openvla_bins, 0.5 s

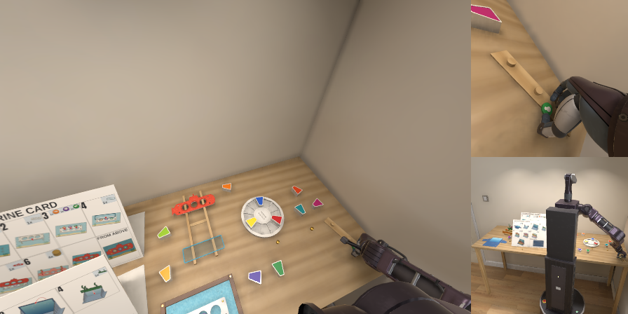R 464 350 665, 0 70 71, 72 -50 49, 16, tips 14 19 90, 14 60 91, 5 37 62, -9 34 56, -18 33 50. Base. Camera 724, 0 -70 -71

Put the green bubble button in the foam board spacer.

127 129 130 128 128 128 53 128 128 128 128 128 129 128 128 128 128 128 128 128 128 128 128 128 128
